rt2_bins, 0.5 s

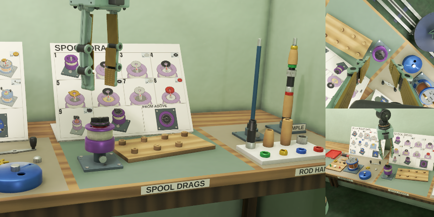R 537 -439 997, 0 0 -100, -54 84 0, 64. Camera -459 -206 1170, 90 -36 -23, -36 -93 4

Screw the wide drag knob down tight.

1 128 128 128 128 128 128 162
